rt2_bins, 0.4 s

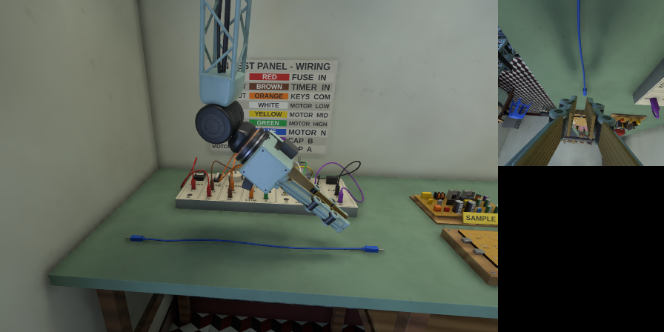R 206 -536 88, -78 8 -62, -13 -99 3, 20. Base. Camera 361 2 416, 8 -93 -36, -100 -8 1

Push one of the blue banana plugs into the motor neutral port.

0 124 128 101 135 151 153 226 128 128 128
